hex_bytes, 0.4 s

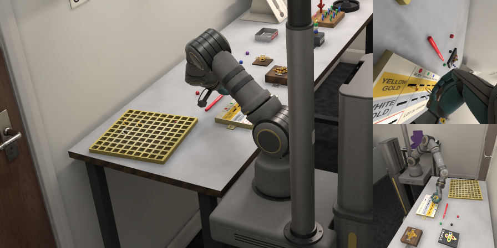R 70 943 1778, 81 58 0, -17 24 96, 0, tips 14 31 91, 16 44 92, 5 37 60. Base. Camera 1844, -5 50 86, 99 11 0

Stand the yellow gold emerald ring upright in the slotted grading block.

80780A80E7F87EA7F3FFF800800800800800800800800800800800800
